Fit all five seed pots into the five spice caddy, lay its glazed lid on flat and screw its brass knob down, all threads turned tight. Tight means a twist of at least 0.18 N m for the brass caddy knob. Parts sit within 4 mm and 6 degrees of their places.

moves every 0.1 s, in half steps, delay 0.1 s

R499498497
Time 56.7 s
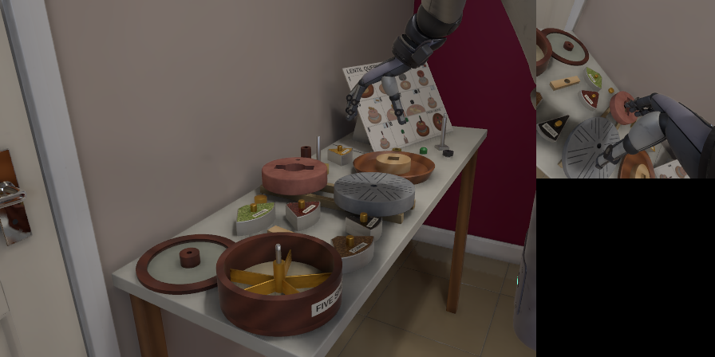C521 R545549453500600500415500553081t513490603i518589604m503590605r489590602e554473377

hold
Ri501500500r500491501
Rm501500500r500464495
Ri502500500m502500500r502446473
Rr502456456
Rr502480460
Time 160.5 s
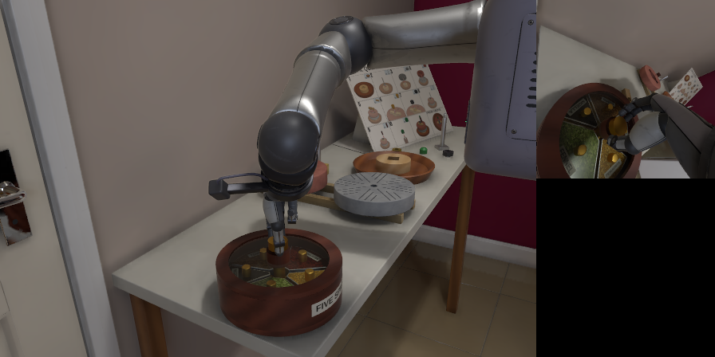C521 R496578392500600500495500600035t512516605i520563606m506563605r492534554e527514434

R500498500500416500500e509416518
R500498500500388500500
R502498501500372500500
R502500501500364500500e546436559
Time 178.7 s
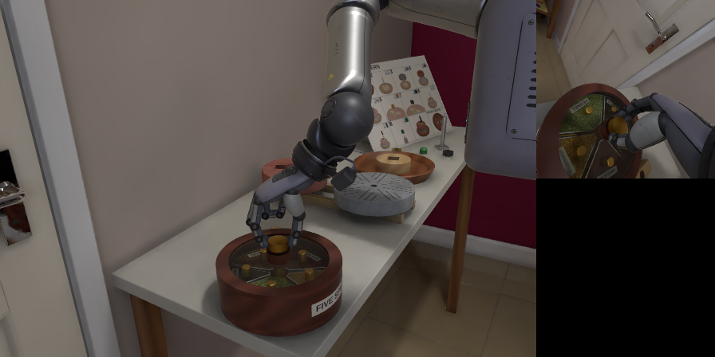C521 R496578393500600499401500516027t512519605i520558606m506558606r492534555e539492449

Rt503527490i499486495m499488494r500500498
Rt505539480i497480492m499481490
Rt505539479i497480492m499481490r500500497
Rt506540479i497479492m499480490
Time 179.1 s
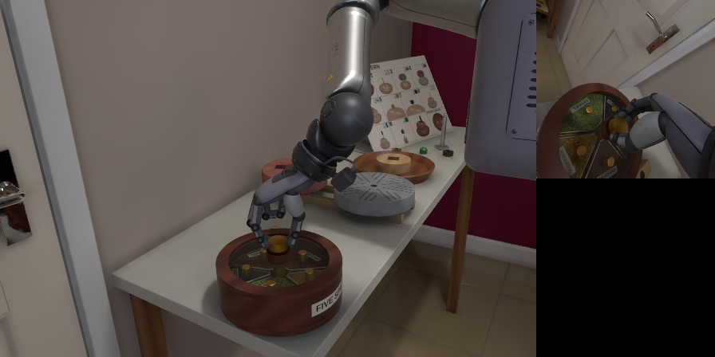C521 R497578393500600499401500516022t512522604i520556605m506557605r492534553e539492449

R500502500t505538480r500500498
R500504500500506500500t505537482i497480493m499481491r500500498
R501504498500518500500t503530487i497485495m497485494r500500498
R501502498500532500500t503529488i497486496r500500498
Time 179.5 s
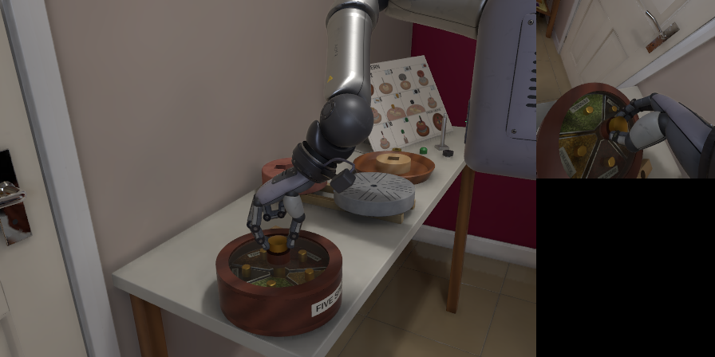C521 R496579393500600499402500518021t513522604i521555605m508556605r492534551e539492449

R500502500500542500500t502521493i498490498m497490497r500500498
R499502502500548500500t504519494i498492498m499491497r500501498
R501502503501552498500
R500502500501552498500r500501499
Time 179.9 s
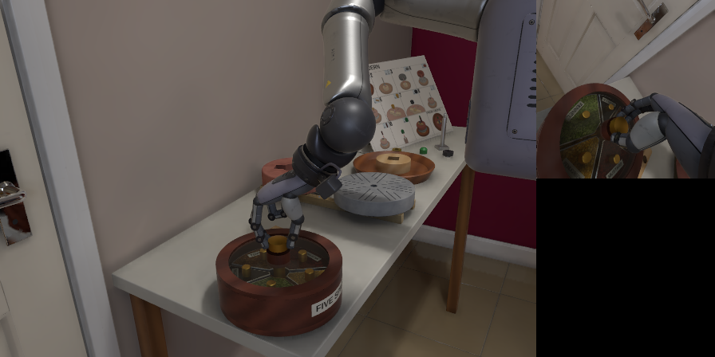C521 R496579393499600499409500541021t510522604i520556605m505556605r492535548e536495446

R501500498500550500500t506519494i499490497r500501499e478524476
R501500498500546500500t508523492i498488496m499489496
R500500500500540500500t510525491i498487496m499488495
R501498498500532500500
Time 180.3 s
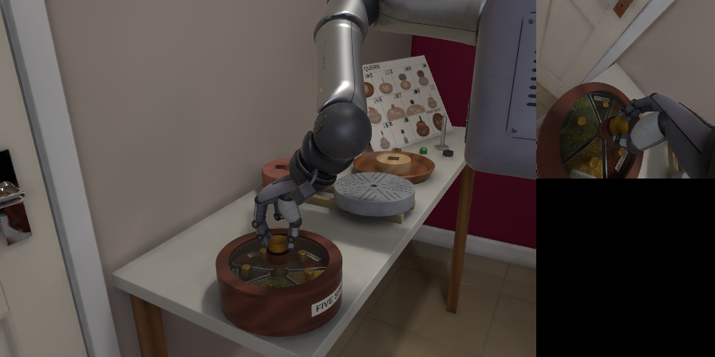C521 R496579393499600499424500565020t507523603i521555605m505555605r492536547e532498442

R501498498500524500500t512525491
R501498498501518498500t514525491
R501498498501512498500t515524492i497489496
Rt515522493m499489496
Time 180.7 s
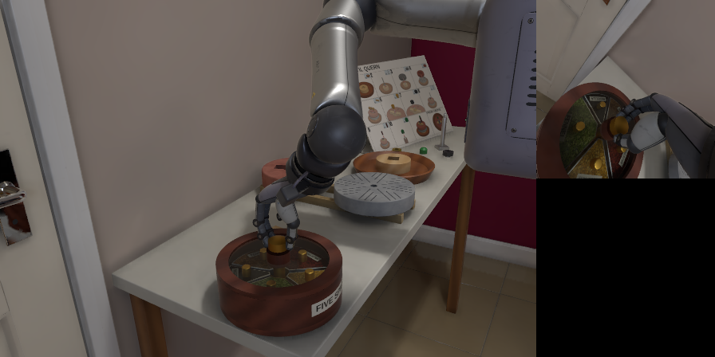C521 R496579393500600500433500575019t505523603i521554605m505556605r492536547e530500440

R501498498500504500500t516521493i497490496m499490496
Rt517519494i497491497m499491497
Rt516518495
hold
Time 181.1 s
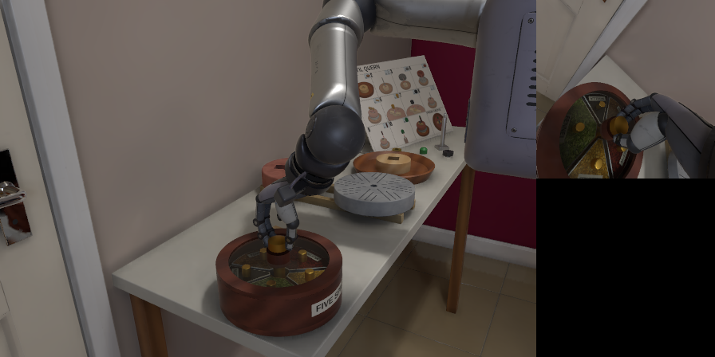C521 R496579393500600500434500575020t506523604i520555605m505556605r492536547e530500439

Rt515519494
Rt513517495i498491497m500492497
Rt507508499i499496499m500496499
Rt500499500i500501500m500501500
Rt500498500i500502500m500502500
Rt500497500i500503500m500503500
Rt501497500i500504500m500504500
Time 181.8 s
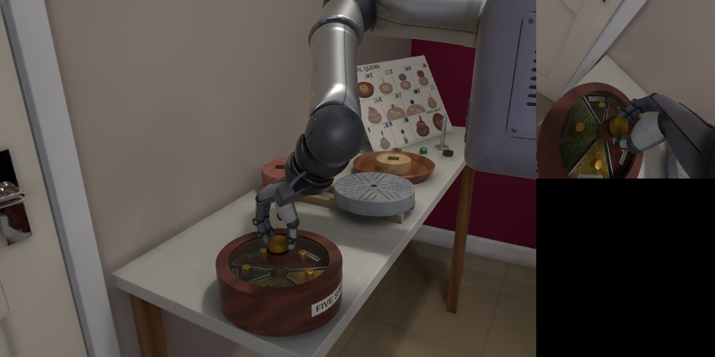C521 R496579393500600500434500575025t506520604i520557605m505558605r492536547e530500439

R500500500t503494500i500506500m500506500r500499503
Rt504495500i500504500m500504500r500499504
Rt505497501r500499505
Rr500499505
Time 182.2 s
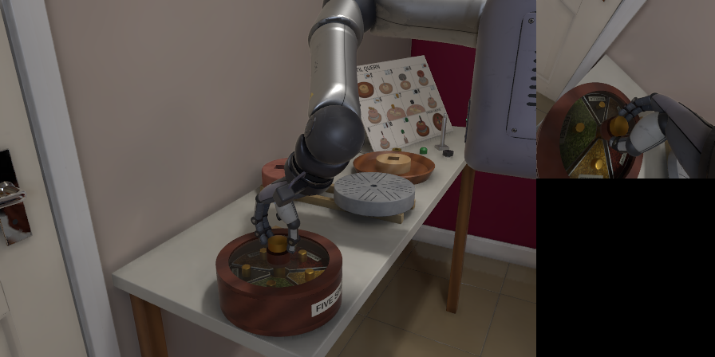C521 R496579393500600500435500576035t509515604i520563605m505563605r492535550e530500439

Rr500499504
R501498498500494500500t501501500
R501498498500484500500t501501500
R500498500500462500500r500500501e515488520
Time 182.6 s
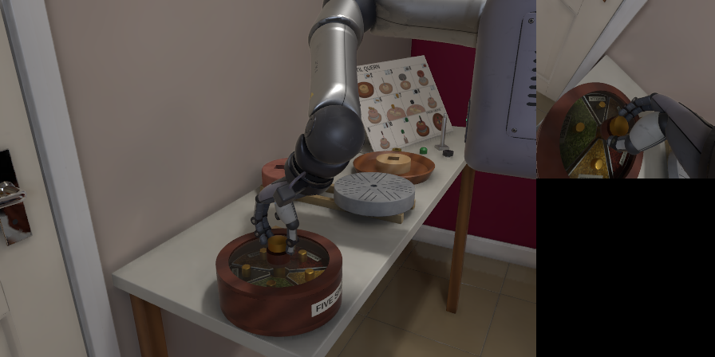C521 R496579393500600499433500575035t512515605i520563605m505563605r492534555e530500439

R500496500500440500500
R502496501500422500500
R503494499500412500500
R503494499500424500500
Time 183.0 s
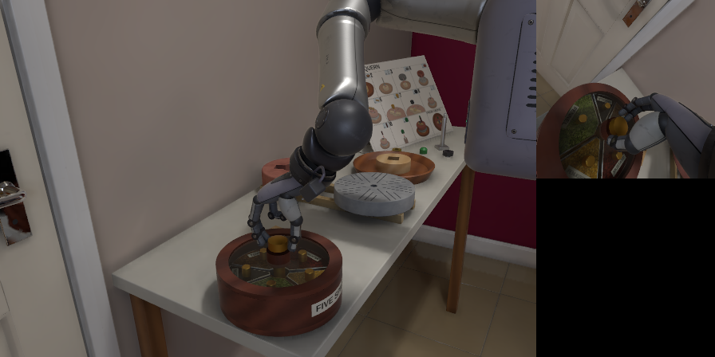C521 R496578393500600499412500547035t512516605i520563605m505563605r492534556e534497444

R501496498500444500500t500502500i499499500m500498500
R500496500499468502500t500506500i499495500m500495500
Rm500495500
R501498498500494500500t500505500i500495500m500495500
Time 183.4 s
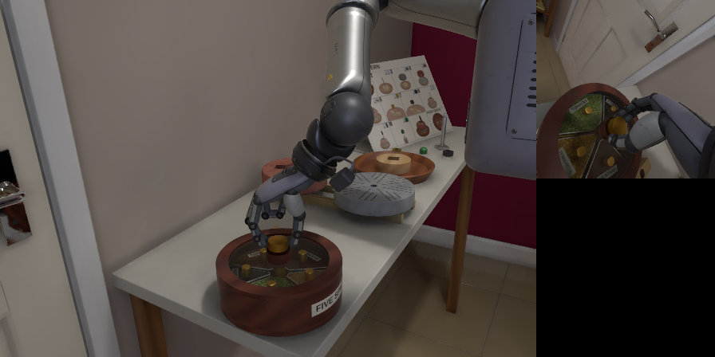C521 R497578393500600499402500517029t512519605i520560605m505560605r492534556e539492449

Rt500501500i500498500m500495500
Rt501512497i500495499m500495498r500500499
Rt503528490i499487496m500488495r500500498
R501500498t505540480i498480493m500482491r500500497
Rt506540479i497480493m499482491
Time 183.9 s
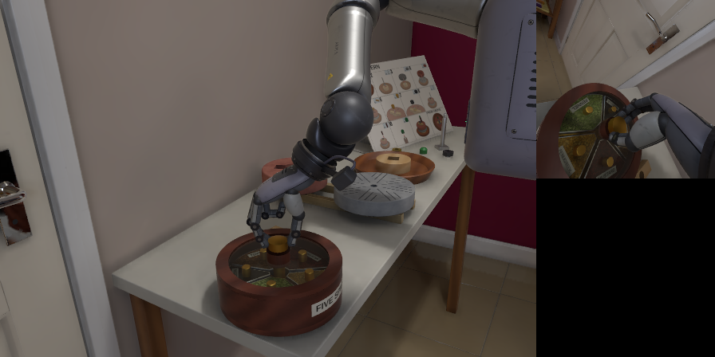C521 R497578393500600500401500516022t512522604i520557605m505557605r492534554e539492450

R499502497i496479492m499480490r500500498
R499504497500502500500m499481491r500500498
R498506499500514500500t506537481i497480493m500482492r500500498
R498506499500526500500t505534484i498481494m500484493r500500498
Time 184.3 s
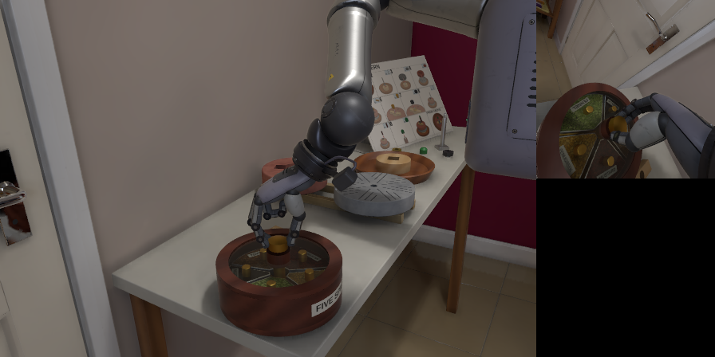C521 R497578393500600499401500516021t512523604i519557605m505556605r492534552e539492450

R498506499500540500500t506532486i499483494m501485494r500500498
R498504499500546500500t506529488i499484495m501486495r500500498
R498504499500550500500t507527490i499486496m500487496r500501498e476528477
R498504499501552498500t508525491i498488496m499488495
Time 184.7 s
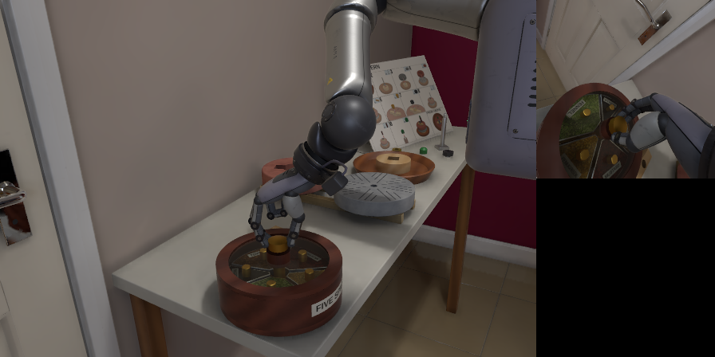C521 R497578393500600499407500537021t508523604i520557605m506557605r492534549e535495446

R498504499500552500500t510522493i498489497m499489496
R498502499500550500500t509520494i498491498m499491497r500501499
R501500498500544500500t510521493
R501500498500538500500i498491497m500491497
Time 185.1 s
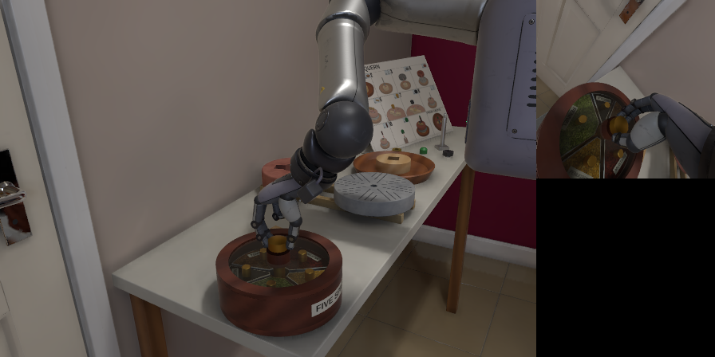C521 R497579393500600499422500562020t508523604i520556605m505555605r492535548e532499442

R499500497500530500500t512521493r499501499
R499500497501522498500
R499498497501516498500t514524492i498489497m499490496
Rt515525491m499489495
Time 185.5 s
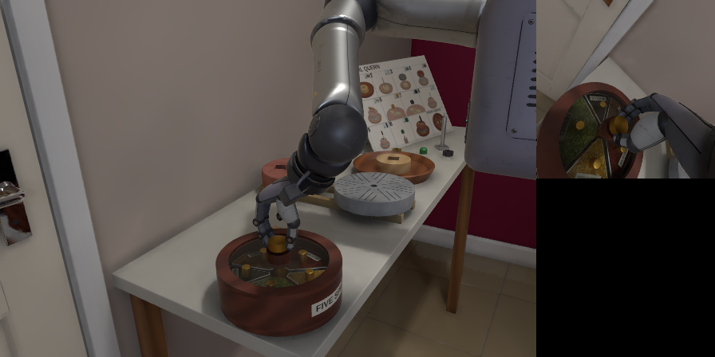C521 R497579393499600499432500573020t506523604i520555605m506556605r491536547e531500440

hold
Rt516524491
Rt517523492m499490496
Rt517522492
Rt516521493i497490497m499491496
hold
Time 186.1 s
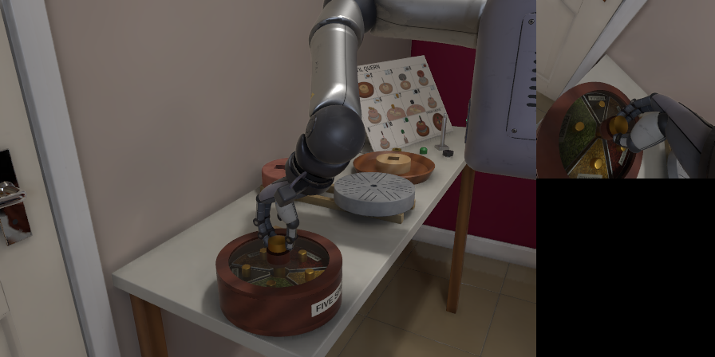C521 R497579393500600500434500575020t507523604i520555605m505556605r491536547e530500440

Rt511514497i498494498m500494498
Rt503503500i500498500m500499500
Rt500499500i501501500m500501500
Rt501498500i500502500m500502500
R501500498t501497500i500504500m500503500
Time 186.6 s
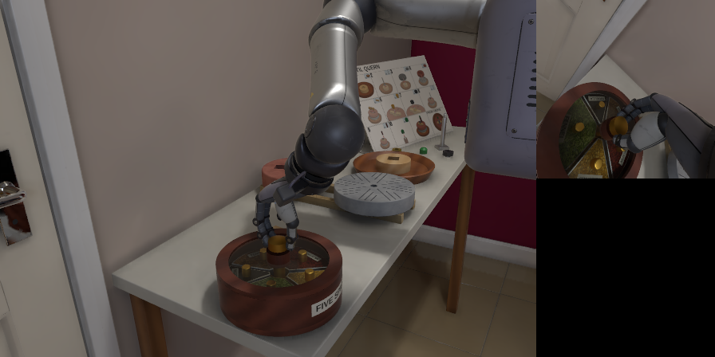C521 R496579393500600500434500575023t505521604i521556605m505557605r491536547e530500440

Rt502495500i500506500m500505500r500500501
Rt505494500i500505500m500506500r500499504
Rt505496500i499503500m500503500r501497505
Rr501498506
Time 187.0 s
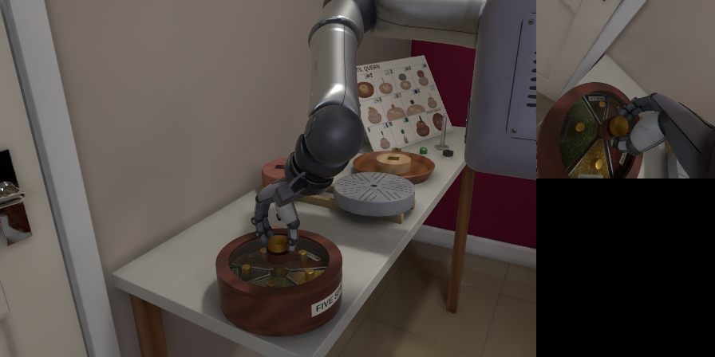C521 R496579393500600500435500576034t509516604i521562605m505563605r491536549e530500440

Rt502500500
R500498500500498500500t502500500r500500504
R500498500500490500500
R500498500500474500500
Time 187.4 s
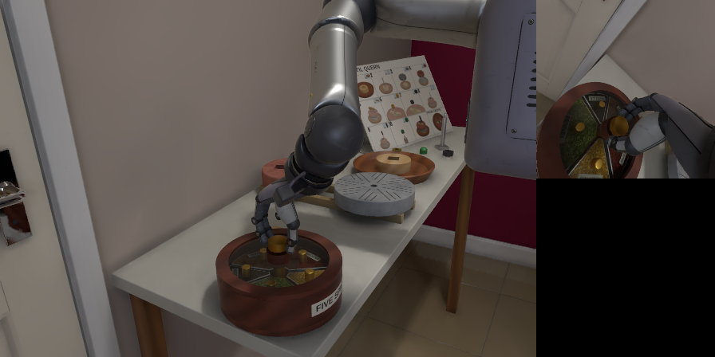C521 R496579393500600500434500575035t512515604i520563605m505563605r492534555e530500440

R501498498499450502500e519484525
R501496498499428502500
R503494499500416500500
R500494500502416501500
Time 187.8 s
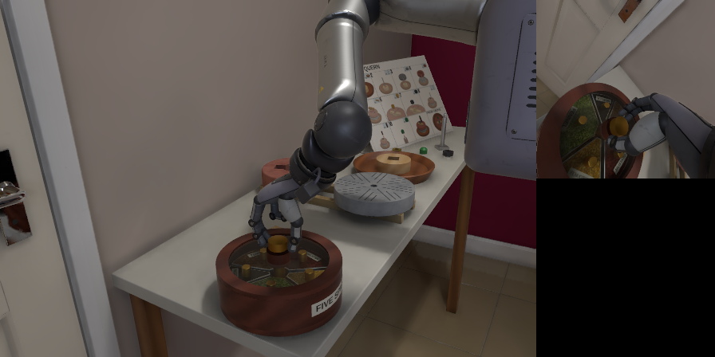C521 R496579393500600499415500552035t513515604i520563605m505563605r492534555e533498443

R501496498500434500500
R501498498500456500500t500505500i500495500m500495500
R501498498500478500500t500510500
R501498498500490500500t500504500i500495500m500495500
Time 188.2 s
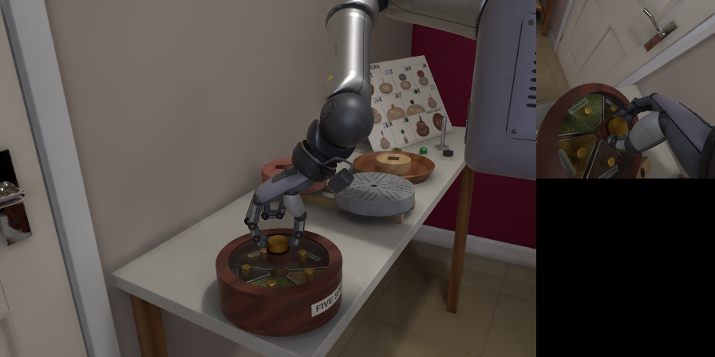C521 R496578393500600500402500517028t513519604i520559605m505559605r492534555e539493449

Ri500495500m500495500
Rt501509498i499495499m500495498
Rt503525491i498488496m500489495r500500498
Rt505538482i498482493m499483491
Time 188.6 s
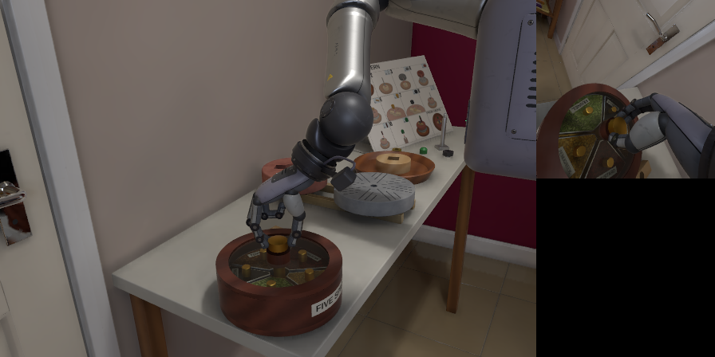C521 R496578393500600500401500516023t513521604i520557605m505557605r492534555e539492450

Rt505539480i498481492m499482491r500500497
R500498500t505539480i497480492m500481491
R500502500500502500500r500500498
R498504499500506500500t504537481r500500498
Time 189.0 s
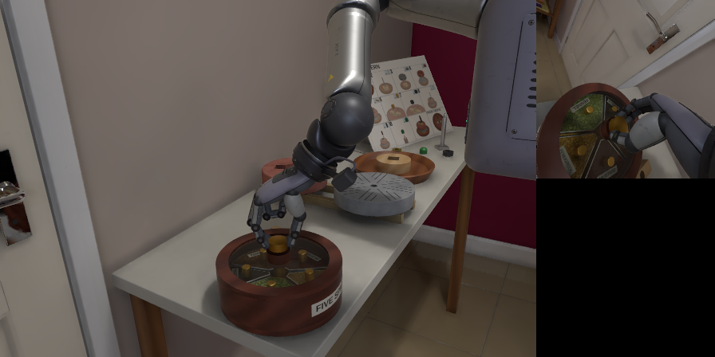C521 R497578393500600499401500516022t514522604i519556605m506556604r492534552e539493450

R500504500500520500500t504537482i498481493m498482492r500500498
R500504500500532500500t503535483i498482493m497483492r500500498
R500502500500544500500t503532486i499485495m498485494r500500498e479524480
R499502502500548500500r500501498
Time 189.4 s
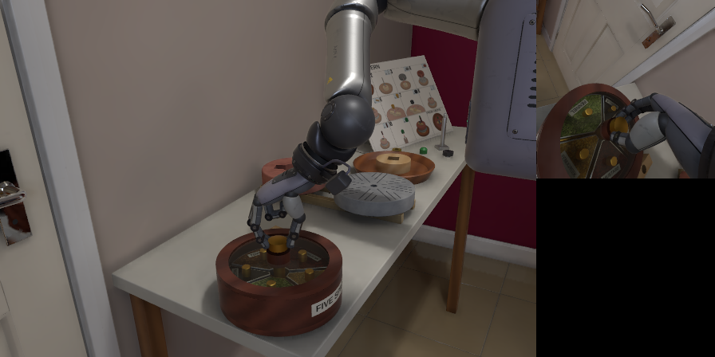C521 R496578392500600499404500527021t511522604i519556605m504556605r492534550e538494448

R499502502500552500500t506530487r500501498
R499504502500552500500t508529489i497487496
R501504503502550501500t509527490i497488497m499485494r500501499
R501502503502546501500t510525491i497489497m499486494r500501499
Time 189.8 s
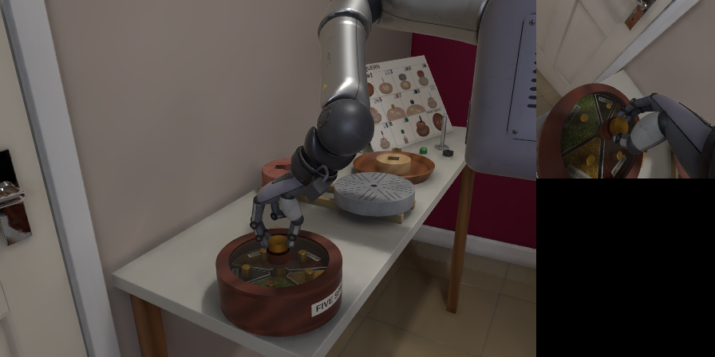C521 R496578392500600499416500554020t507523603i521555605m506557605r492535548e534497445

R500500500500540500500t511523492i497490497m499489495
R500500500500534500500t511520493i497491497m500491496
R500500500501526498500t512520494
R501498498501518498500t513521493e495514496
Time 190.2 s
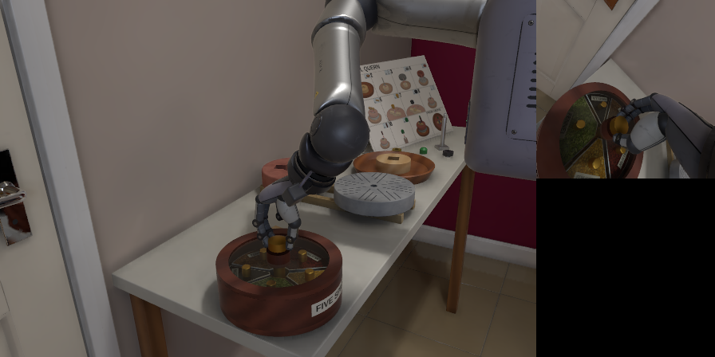C521 R497579393499600500431500572020t507523603i521555605m506556605r492536547e531500440

R499498497501512498500t513523492i497489497m499489496
Rt514524491i497489496
Rt514526490i497488496m499488495
Rt515526490
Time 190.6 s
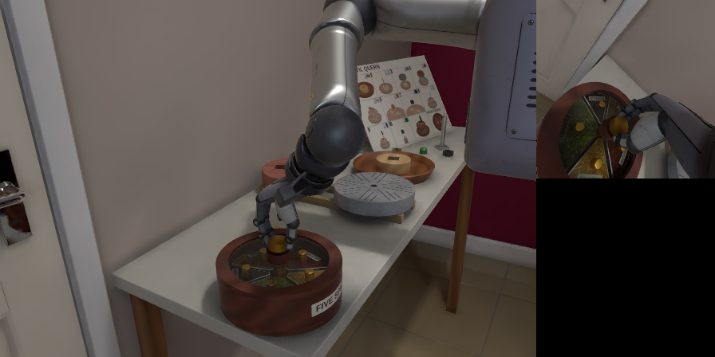C521 R497579393500600500434500575020t507523603i520555605m506556605r492536547e530502440

Rt516526490m499488495
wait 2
R501498498500512500500
R501498498500524500500t517526489
R501498498500538500500
R501498498500548500500
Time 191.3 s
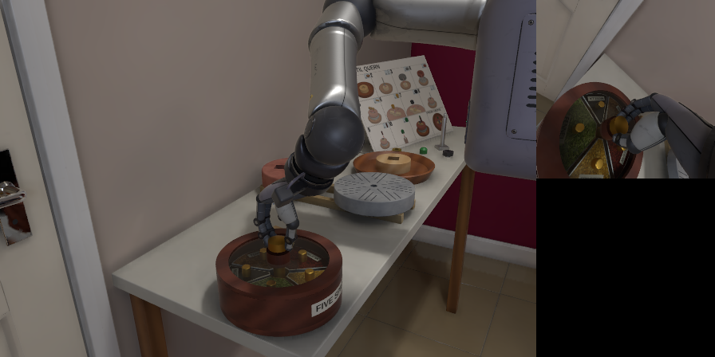C521 R497579393500600500438500578020t507523603i520555605m505556605r492536547e530502439

R499498497500548500500t518527489i497487495
R499498497500542500500
R499498497500528500500
R493498496t516525490i498485495m500494498
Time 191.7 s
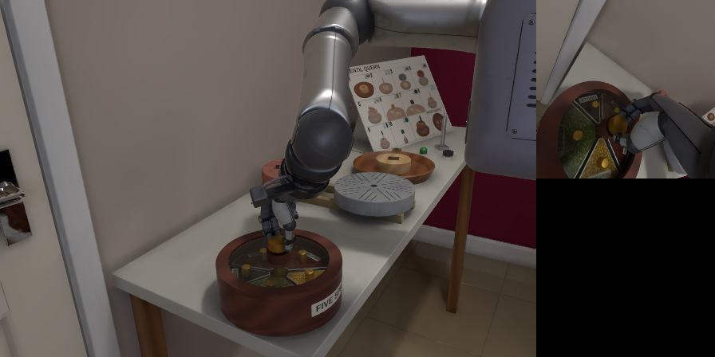C521 R498579393500600500461500592017t510524603i519556605m505551603r492536547e528505436

Rt514523491m500497499
Rt514521491i499486495m500498499
Rt513520492i499487496
Rt513519493m500499499
Rt507510498i499493499m500499500
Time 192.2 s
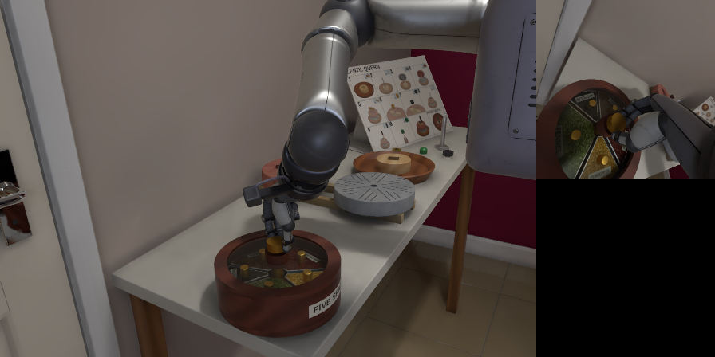C521 R498579393500600500464500593017t510525603i520557605m505551603r492536547e528505436

Rt501500500i499500500m500499500
Rt500499500i499501500m500501500
Rt501498500i500503500m500502500
Rt503497500i500504500m500504500
Rt504494500i500506500m500508500r500499502
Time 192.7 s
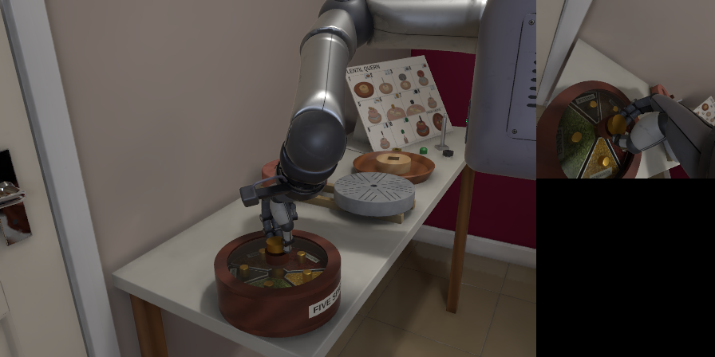C521 R497579393500600500465500594024t508520604i519560605m505554604r492536547e527505435

Rt505494501i500503500m500510501r500499504
Ri501501500r500498505
Rt501498500i501500500m500504501r500499505
Rr500499504
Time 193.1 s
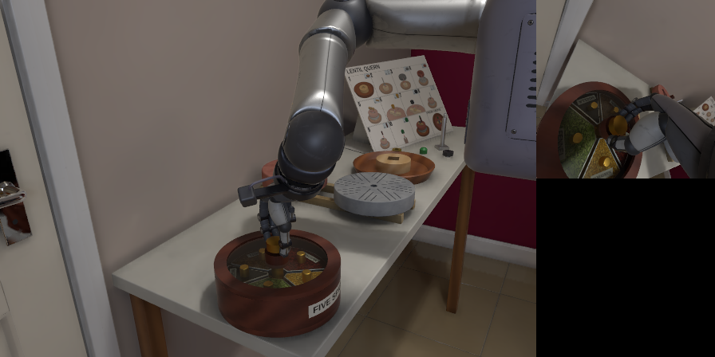C521 R496579393500600500465500594036t513515604i520563605m505564605r492534552e527505435

R501500498500492500500t500501500m500499500r500500503
R501498498500480500500e505496510
R500498500500452500500
R498496499500416500500e524466537
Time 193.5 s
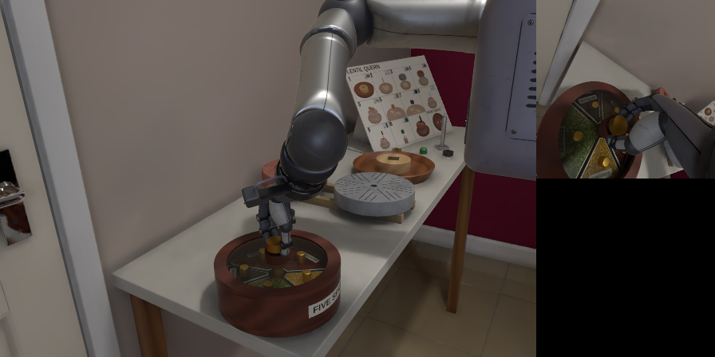C521 R496579393500600500455500589035t513516604i520563605m505563605r492534555e528504437

R498496499500386500500
R499494497500370500500e550448565
R501494496500380500500
R503494497500408500500
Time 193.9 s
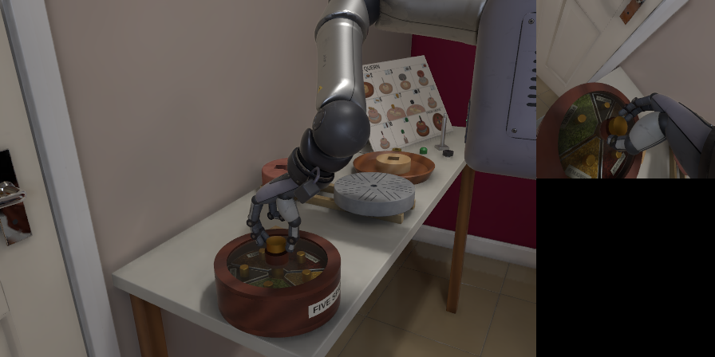C521 R496578393500600499412500548035t513516604i520563605m505563605r492534555e533498443

R503496499500442500500t500505500i500495500m500496500
R501498498
Ri500495500m500496500
Rt500504500i500494500m501496500
